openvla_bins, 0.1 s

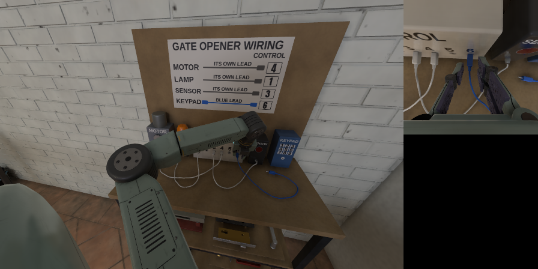R 180 92 650, 7 50 86, 99 7 -12, 28. Base. Head 36 29. Camera 490, 0 -87 -49

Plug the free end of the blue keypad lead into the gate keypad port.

136 126 119 130 115 120 60 128 128 128 128 128
